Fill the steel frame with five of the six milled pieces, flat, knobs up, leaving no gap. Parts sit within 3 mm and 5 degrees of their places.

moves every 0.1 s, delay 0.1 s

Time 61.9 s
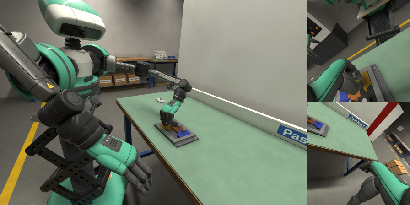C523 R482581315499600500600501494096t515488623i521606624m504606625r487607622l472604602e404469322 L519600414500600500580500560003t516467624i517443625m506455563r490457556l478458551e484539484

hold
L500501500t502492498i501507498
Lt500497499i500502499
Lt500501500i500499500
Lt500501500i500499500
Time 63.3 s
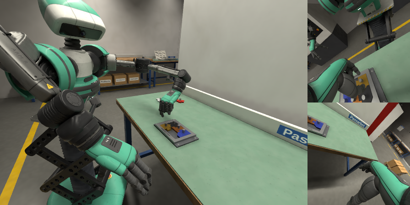C523 R482581315499600501600501494096t515488623i521606624m504606625r487607622l472604602e404469322 L519587428501600500580499560018t515476624i515430626m506457570r490460562l479461557e481533500

L500498563r500500502l500500502e482498543
L500500563r500500502e482499538
L500500563r500500502e480499535
L500500563501499501500r500500502e481498531
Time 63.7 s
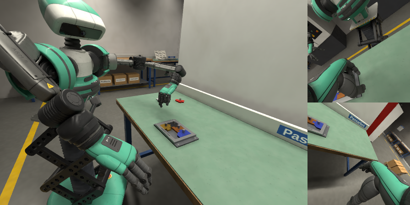C523 R482581315499600500600501494096t515488623i521606624m504606625r487607622l472604602e404469322 L519586455501600499580500560018t515477624i515430626m506457574r490460564l478461560e473532517

L500499563e482497527
L500499563e481498524
L500499563e482498521
L500500563e485498517
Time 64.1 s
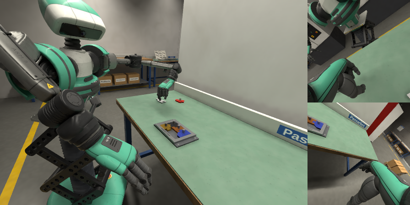C523 R482581315499600500600501494096t515488623i521606624m504606625r487607622l472604602e404469322 L518586482500600500579500561018t515477624i515430626m506457574r490460566l478461560e464531528

L500501562e487498514
L500504559
L500508554501500501500
L500512538
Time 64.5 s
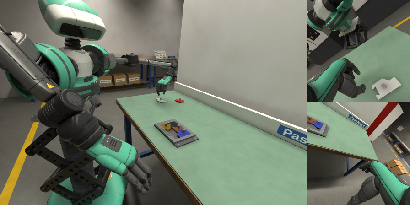C523 R482581315499600500600501494096t515488623i521606624m504606625r487607622l472604602e404469323 L518587508500600500579500561018t515477624i515430626m506457574r490460566l478461560e459531532

L500515520
L500511507
R500500500
L500500500
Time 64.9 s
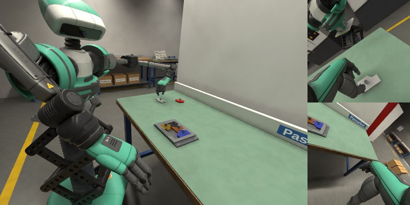C523 R482581315499600500600501494096t515488623i521606624m504606625r487607622l472604602e404469323 L517592517499600500579500561018t515477624i515430626m506457574r490460566l478461560e459533532

hold
hold
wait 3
L500505500t500497500i500503500
L501511500t500495500i500506500
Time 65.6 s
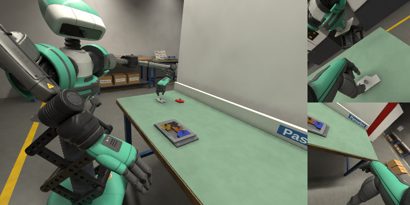C523 R482581315499600500600501494096t515488623i521606624m504606625r487607622l472604602e404469323 L517592517500600500579500561018t515477624i515430626m506457574r490460566l478461560e459533532

L501516500
L501518499t500496500i500506500
L500516500t500496500i501506500
L500512500t500496500i501506500
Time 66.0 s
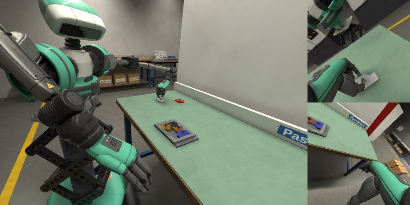C523 R482581315499600500600501494096t515488623i521606624m504606625r487607622l472604602e404469323 L518599516499600500579500561010t515471624i515436626m506457574r490460566l478461560e460536531

Lt500496500i501506500
Lt499496500i500506500
L500499500t499496500i500506500
Lt500497499i500504498
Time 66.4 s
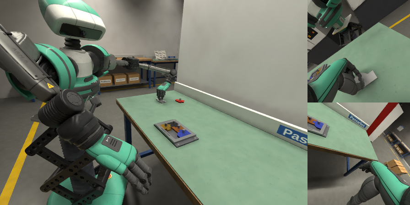C523 R482581315499600500600501494096t515488623i521606624m504606625r487607622l472604602e404469323 L518602517500600500579500561004t515468625i516442626m506456574r490460566l478461560e460536531

L500500500t501493497i501508496m500500497r500500498l501500498
Lt501491497i501508496r500500497
Lt501490497i501509497m500500497l501500497
Lm500500497r500500497
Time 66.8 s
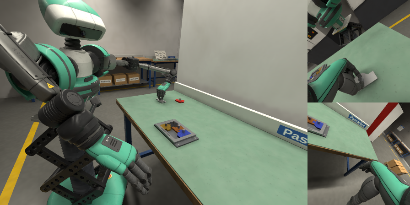C523 R482581315499600500600501494096t515488623i521606624m504606625r487607622l472604602e404469323 L518602517500600500579500561002t515467624i516443625m506456572r490460564l479461558e460536531

Lm500500497r500500497l501500497
Lm500500497
L500498500m500500497r500500497l500500498
L500492500m500500497l500500498
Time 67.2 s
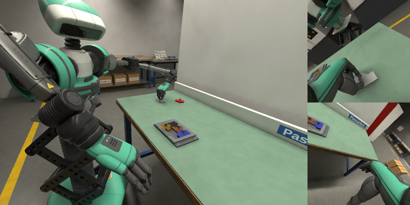C523 R482581315499600500600501494096t515488623i521606624m504606625r487607622l472604602e404469323 L518602517500600500579500561002t515467624i516443625m506456568r490460561l479461555e460536531

L500484499500499500500e499491502
L500473494500493500500m500500497r500499498l500499498
L500465487500485500500
L500470475500477500500
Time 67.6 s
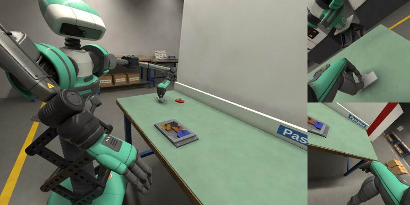C523 R482581315499600500600501494096t515488623i521606624m504606625r487607622l472604602e404469322 L518593515500600501575500566002t515467624i516443625m506456565r490460558l479460553e458532533

L502480464500470499500m500499498r500499499l500499499
L502490459500467499500
L502496457499467500500e485497511
L502499457499467500500r499499499l500499499
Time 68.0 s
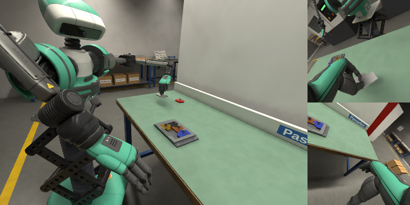C523 R482581315499600500600501494096t515488623i521606624m504606625r487607622l472604602e404469322 L519586500500600501540499592003t515467624i516443625m507455563r490459557l478459552e452531538

L503500457499467499500
L503500456499467499500
L502500456499467499500r500499499
L502501457500467499500
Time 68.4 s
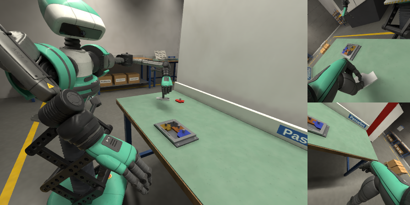C523 R482581315499600500600501494096t515488623i521606624m504606625r487607622l472604602e404469322 L521586481499600501492499600003t515467624i516443625m507455563r490458556l478458551e447531541

L503501457500467499500e502495499
L503500456500467499500e507493496
L503500456500467499500
L502500456500467499500
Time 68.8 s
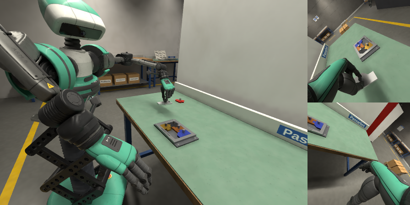C523 R482581315499600500600501494096t515488623i521606624m504606625r487607622l472604602e404469322 L522586463499600501446498584003t515467624i516443625m507455563r490457556l478458551e450528539

L502500456500467498500
L503499456500467498500
L504499456499467498500
L504499455499466498500e539499458
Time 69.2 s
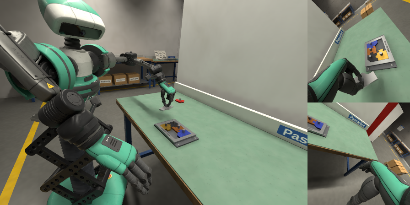C523 R482581315499600500600501494096t515488623i521606624m504606625r487607622l472604602e404469322 L523586444499600501413498549003t515467624i516443625m507455563r490457556l478458551e463528528

L503499455500466499500e540498448
L503499456500467499500e536500443
L502499456500467499500e531502437
L502500456500467499500e525504432
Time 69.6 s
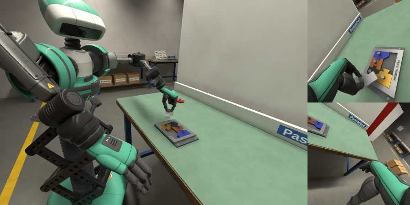C523 R482581315499600500600501494096t515488623i521606624m504606625r487607622l472604602e404469322 L525586425500600500400500502003t515467624i516443625m507455563r490457556l478458551e479528505

L502502456500468500500e518506429
L502509455500472500500e510510430
L501517457500478499500e503513435
L501520470500488499500
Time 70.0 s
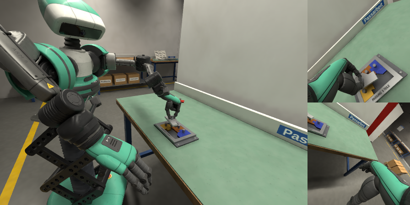C523 R482581315499600500600501494096t515488623i521606624m504606625r487607622l472604602e404469322 L526589406499600500409499459003t515467624i516443625m507455563r490457556l478458551e485532476

L500519486
L500512496
hold
hold
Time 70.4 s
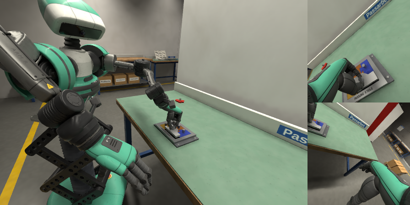C523 R482581315499600500600501494096t515488623i521606624m504606625r487607622l472604602e404469322 L527596400500600500412500453003t515467624i516443625m507455563r490457556l478458551e484535470

hold
hold
hold
hold
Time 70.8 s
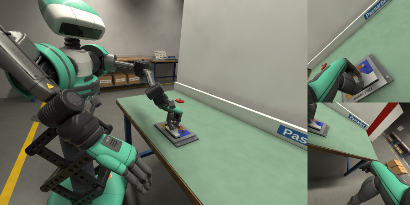C523 R482581315499600500600501494096t515488623i521606624m504606625r487607622l472604602e404469322 L527596400500600500412500453003t515467624i516443625m507455563r490457556l478458551e484535471

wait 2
L499501501
L499503502500499500500
L499503502
L500502501
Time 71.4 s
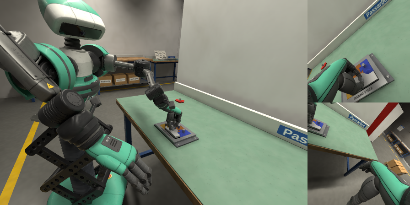C523 R482581315499600500600501494096t515488623i521606624m504606625r487607622l472604602e404469322 L526597401500600500412500452003t515467624i516443625m507455563r490457556l478458551e484536471

L500502500
L500503500
L500504500
L500504500
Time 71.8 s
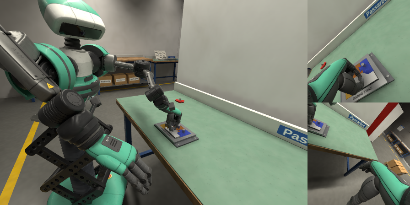C523 R482581315499600500600501494096t515488623i521606624m504606625r487607622l472604602e404469322 L527598400500600500412500452003t515467624i516443625m507455563r490457556l478458551e484537471

L500504501t502491498r500499500
L500503501
hold
L500500500
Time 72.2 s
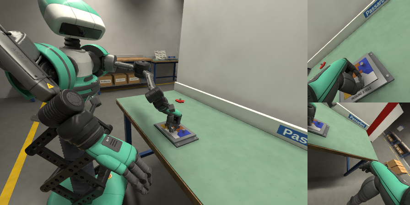C523 R482581315499600500600501494096t515488623i521606624m504606625r487607622l472604602e404469322 L527600401500600500412500452003t515467624i516443625m507455563r490457556l478458551e484538471

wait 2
L499500500t501495499i501504499
Lt500501500i500501500
L500500500i500499500
Lt500502500i500499500
Lt500502500i499498500
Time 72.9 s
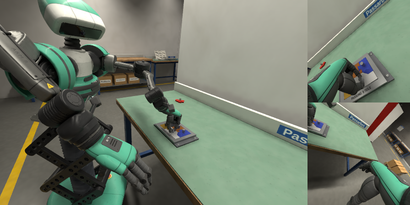C523 R482581315499600500600501494096t515488623i521606624m504606625r487607622l472604602e404469322 L527600401500600500412500452005t515469625i516442626m507455563r490457556l478458551e484538471

L500498500t500503500i499497500
L499492500t500508500i499490500m500501504r500502504l500501503
L499484500t500512500i499485500r500501503
L499472500t500509500m500501508r500502507l501502506
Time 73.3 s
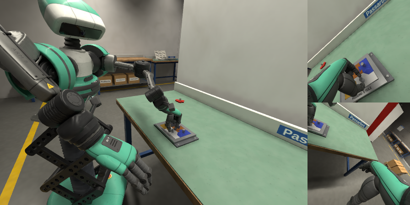C523 R482581315499600500600501494096t515488623i521606624m504606625r487607622l472604602e404469322 L526597401500600500412500452017t515476625i515433626m507456566r490458559l478459553e484536471

L497461501m500500505r500500504l500501503e502480504
L490452502t500501500m500500506r500500504l500500503e502475506
L481448503m500500502r500500502l500500502e501473508
L474450504m500500502r500500502e500467507
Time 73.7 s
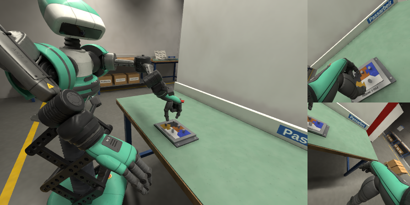C523 R482581315499600500600501494096t515488623i521606624m504606625r487607622l472604602e404469322 L522578401500600500412500452025t515481625i515426626m507456572r490459563l478460557e485527474

L472456505m500500502e497457507
L476468504r500501501l501500501e495461505
L483478503r500501501e494469503
L491489502
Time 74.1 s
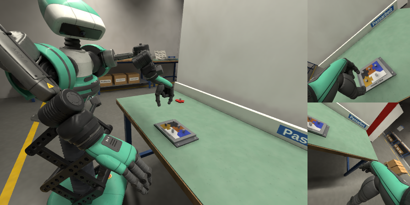C523 R482581315499600500600501494096t515488623i521606624m504606625r487607622l472604602e404469322 L512563403501600500412501452025t515481625i515426626m507456574r490459565l479460559e483511476

Lr500500501l500501501
Lr500500501
hold
hold
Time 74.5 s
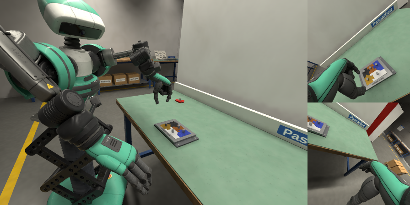C523 R482581315499600500600501494096t515488623i521606624m504606625r487607622l472604602e404469322 L512562403500600500412500452025t515481625i515426626m507456574r490460566l478461560e483510476

hold
hold
hold
hold
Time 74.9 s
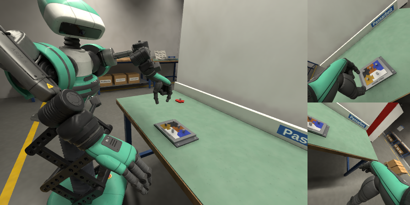C523 R482581315499600500600501494096t515488623i521606624m504606625r487607622l472604602e404469322 L512562403500600500412500452025t515481625i515426626m507456574r490460566l478461560e483510476

hold
hold
hold
hold
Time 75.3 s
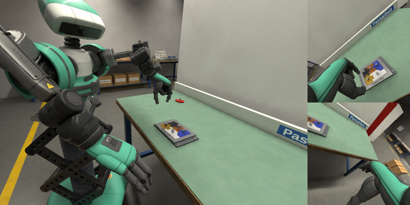C523 R482581315499600500600501494096t515488623i521606624m504606625r487607622l472604602e404469322 L512562403500600500412500452025t515481625i515426626m507456574r490460566l478461560e483510476

done
